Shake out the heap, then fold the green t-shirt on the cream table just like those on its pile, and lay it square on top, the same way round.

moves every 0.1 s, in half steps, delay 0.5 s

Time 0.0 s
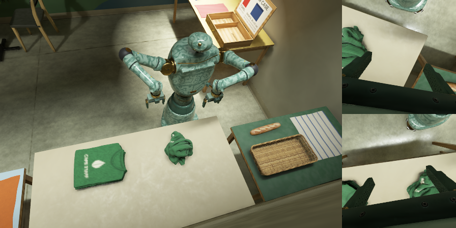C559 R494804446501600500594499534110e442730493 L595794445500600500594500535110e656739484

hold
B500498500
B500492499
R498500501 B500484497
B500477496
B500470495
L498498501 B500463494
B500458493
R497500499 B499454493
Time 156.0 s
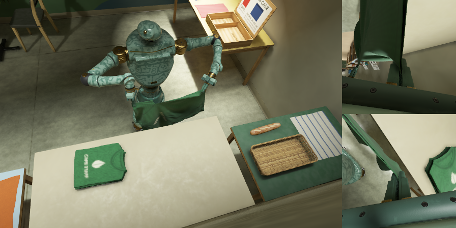C559 R456807445516592466489467406003e375769470 L584805482453557432571479433003e612766591

R513562460490504495500 L514562461500494493500
R512560458489504493500 L516560460500494493500
R514556457487506494500 L517556462500494493500
R514552454487506494500 L516552460500494493500
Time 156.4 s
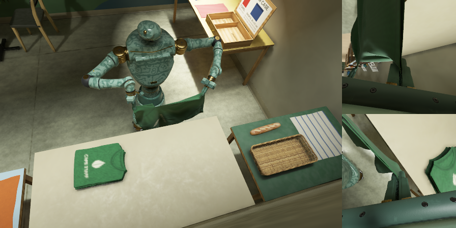C559 R457815441518591462486464408003e375773470 L585814478455558432572477434003e614767587

R515546451489504493500 L518548459499494494500
R515542451489504493500 L518542456499494494500
R517536450489506493500 L519536458500494493500
R518532448489506493500 L521530457500494493500
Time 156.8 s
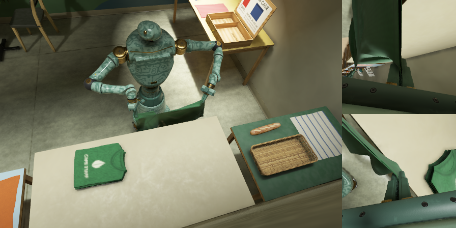C559 R460828432520587455481459411003e377781470 L588827469460560431572474436003e616771577

R520528444486504492500 L522528454500494493500e496512451
R522528443486504492500 L522528454499494494500e495512452
R522526440489506493500 L523526453499496494500e493514453
R523524437489506493500 L525526452500496493500
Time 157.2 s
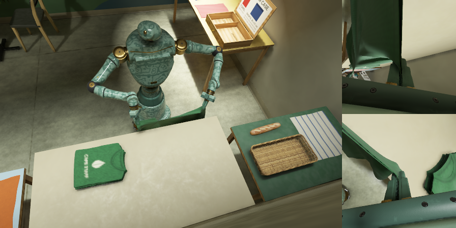C559 R463837422522583448476453415003e380789469 L591837460465561429574471439003e616775567

R525522436487506494500 L524524451500494493500
R525518433487504494500 L526520450499494494500
R527516432489504493500 L526518450499494494500
R528512430489506493500 L526516450500494493500
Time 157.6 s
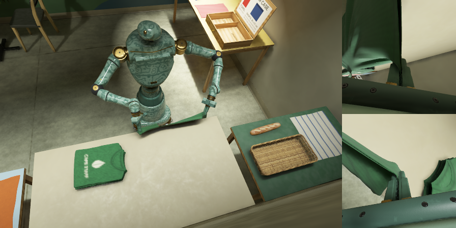C559 R468844410524577441471448420003e386794468 L595843450470563428574468441003e616779557

R526508435489506493500 L526510454500496493500
R523504442490504495500 L525506460499496494500
R516500457492504495500 L518504471
R510498473 L510502482
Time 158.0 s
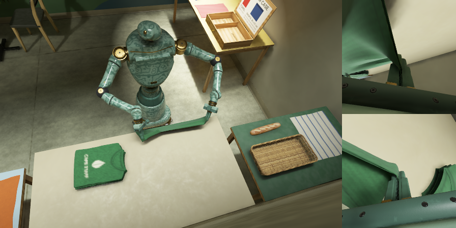C559 R473848398525572436466444424003e394798466 L599847441474564427575466443003e613783547

L506498494501498497500
R500496496497500499500 L502498499
hold
hold
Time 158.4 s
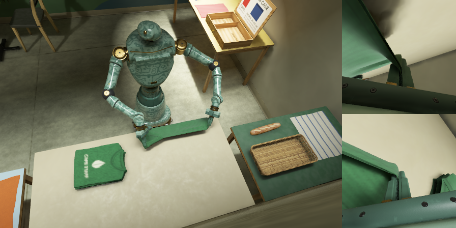C559 R479851385526567430461441429003e405801463 L604850431478565427575463445003e609787538

hold
hold
hold
hold
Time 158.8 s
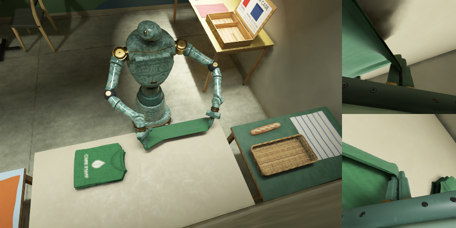C559 R480851381527565429460440431003e408801463 L606850428480565427575462446003e608787535

hold
hold
hold
hold
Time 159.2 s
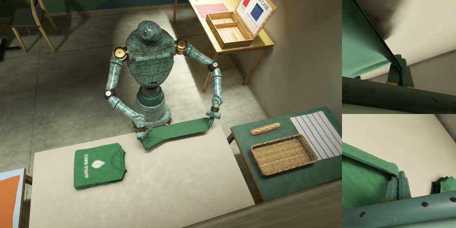C559 R480851381527565429460440431003e408801463 L606851428480565427575462446003e608787535

hold
hold
hold
hold
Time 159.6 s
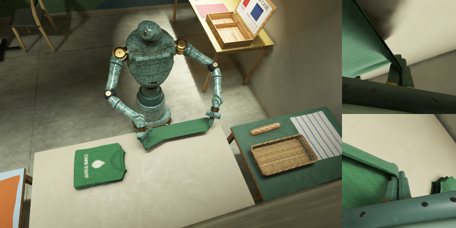C559 R480851381527565429460440431003e408801463 L606851428480565427575462446003e608787535

hold
hold
hold
hold
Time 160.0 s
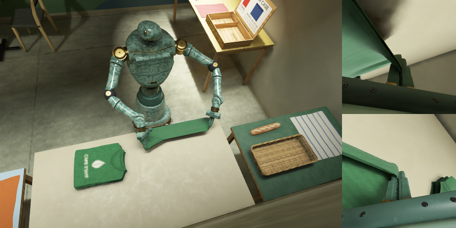C559 R480851381527565429460440431003e408801463 L606851428480565427575462446003e608787535

hold
hold
hold
hold
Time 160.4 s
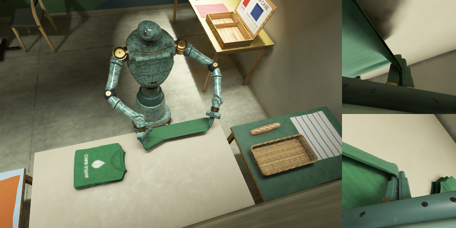C559 R480851381527565429460440431003e408801463 L606851428480565427575462446003e608787535

B502500500
B505500500
B507501500
B508501500
B510501500
